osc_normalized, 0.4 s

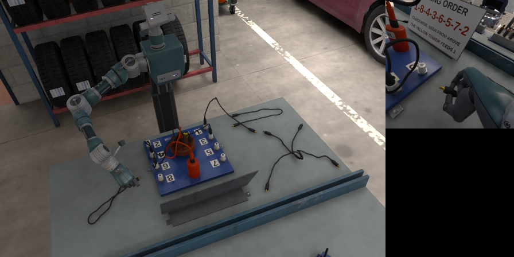R 578 -321 36, -11 34 -93, 95 30 -1, 3, tips 18 34 106, 18 60 108, 7 45 63, -11 42 56, -22 42 51. Base. Camera 1645 -301 1283, -71 19 -68, 34 94 -9

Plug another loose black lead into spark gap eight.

[-0.002, -0.002, 0.001, 0.000, 0.000, 0.000, 1.00, 0.000, 0.000, 0.000, 0.000, 0.000, 0.000, 0.000, 0.000, 0.000, 0.000, 0.000, 0.000, 0.000, 0.000, 0.000, 0.248, 0.145, 0.000]
